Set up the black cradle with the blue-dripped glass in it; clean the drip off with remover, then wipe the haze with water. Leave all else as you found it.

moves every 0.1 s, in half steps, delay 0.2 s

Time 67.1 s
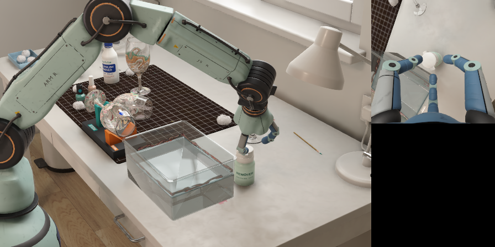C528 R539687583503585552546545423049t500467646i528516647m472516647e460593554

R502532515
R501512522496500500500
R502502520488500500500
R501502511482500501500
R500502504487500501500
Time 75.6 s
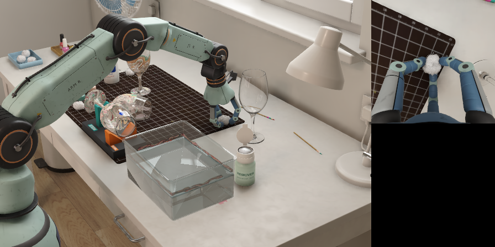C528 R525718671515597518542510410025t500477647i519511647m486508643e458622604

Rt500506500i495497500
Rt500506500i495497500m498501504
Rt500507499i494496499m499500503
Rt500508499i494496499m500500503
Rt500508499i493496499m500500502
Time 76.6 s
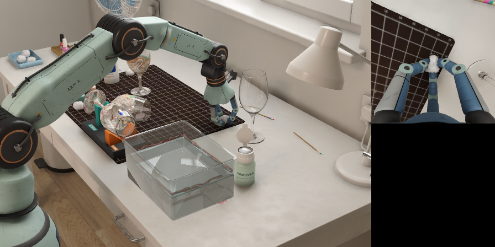C528 R525717671515597519542511410008t500487649i512507649m491505646e458622604

Rt500511496i488494494m505498497
Rt500515494i485492491m509496494
Ri484491490m510495494
Ri484491491
Rt500512494
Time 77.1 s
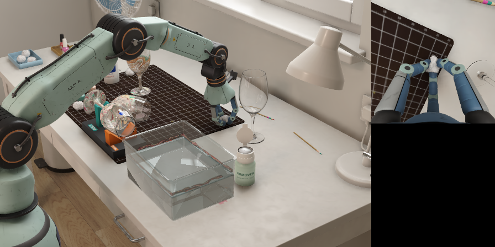C528 R526717671516597518542510410005t500489648i510506648m492505645e458622604

hold
hold
R497498499t500510495i487492493m507494496
R495478496t500509496i488493494m506495497
R488452482498494501500i489493494m505495497
R475434459497488502500t500506497i493495496m502497498
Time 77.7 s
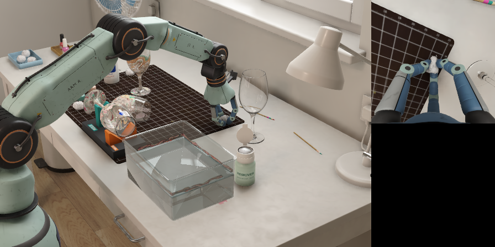C528 R525717671515597518542510410005t500490647i509506648m493506645e458622604

R462434436495484503500
R456440421492480502500
R460446412490480503500m504496498
R468446406490480503500
R480450402490480503500
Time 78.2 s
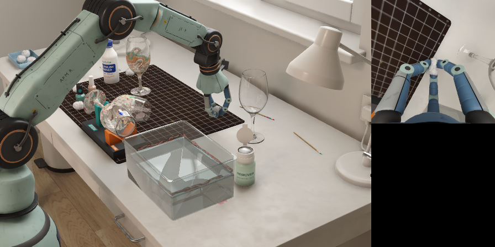C528 R518702658512598516552507415006t500489647i509507648m491507646e452604595

R490452400492480502500t500507497i493494495
R502454396493480504500i492493495m506495497
R509458397491480505500
R518462396490480503500
R526464399490480503500
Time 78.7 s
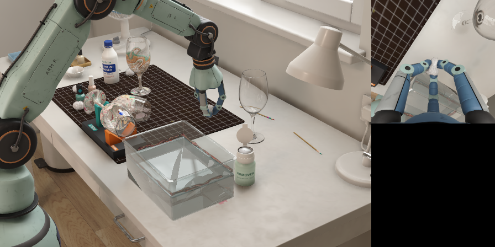C528 R514688632509599512567503426006t500489648i508507648m490507647e444588579

R537470402490480503500
R550476406491478500500
R562484413489478501500
R565494420490478503500
R559516437492482502500
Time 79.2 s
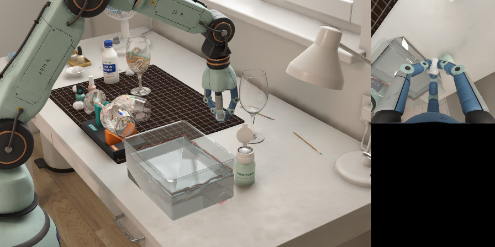C528 R523680604505600506581499441006t500489648i508507648m491506647e444584570

R544534455494486501500
R522542478
R508538493i494494497m504497498
R500524500
R500508500t500506497
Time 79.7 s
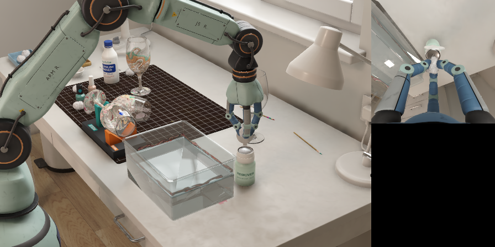C528 R536685589503600500588498453006t500489648i508507648m491506647e455591568

R500502500
hold
hold
hold
R501514497499500498500
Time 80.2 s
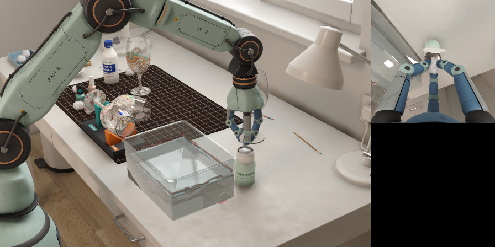C528 R536688589503600500588497453006t500489648i509507648m491507647e456592568

R503526496497500499500
R501530497
R501528497
R499526498
R500522500
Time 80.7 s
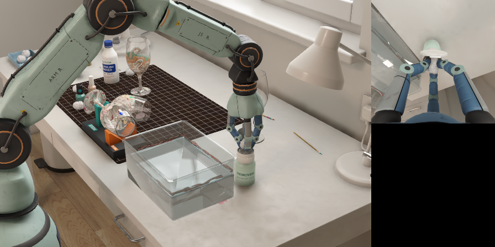C528 R536693589504600499588496453006t500489648i509507648m491507647e457593568

R500526500i494494496
R500530500498500501500
R500530500
hold
Rt500507498i493494496m503497499
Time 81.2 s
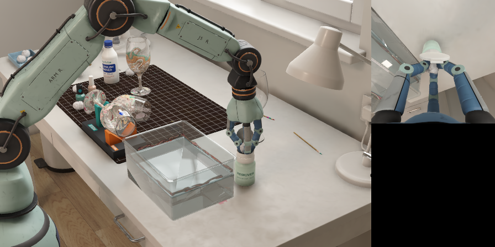C528 R536696589505600498588495453004t500489647i508507648m492506645e458594569

hold
hold
R502516499
R502504499t500507497
R502486499
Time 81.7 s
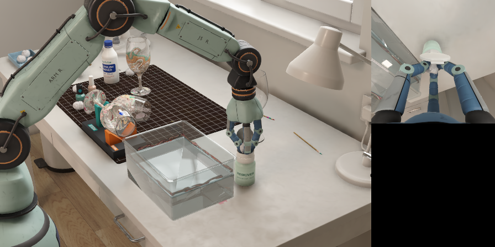C528 R536695589504600498588495453004t500490647i508507648m492506645e458595569

R502468499
R500466500m505495497
R500472500t500506498i494494497m504496498
R500486500
Rt500506497
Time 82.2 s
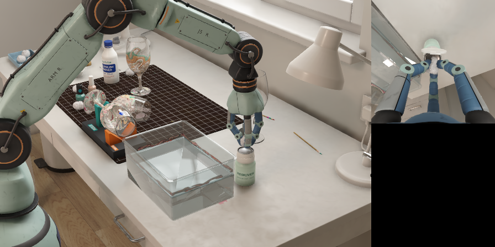C528 R536689589504600498588496453006t500490648i509507648m491507646e456593568

R500498500i493494496
hold
hold
hold
R500484500
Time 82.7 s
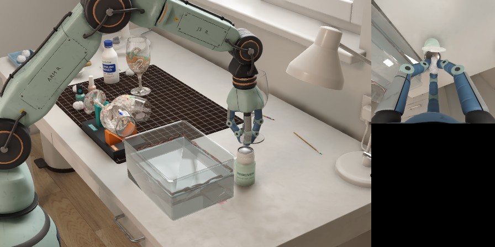C528 R536688589504600498588496453006t500489648i509508648m491507647e456592568

R497468502
R480460509502496499500
R458462519504490500500
R431474532507486501500
R412488540510482501500
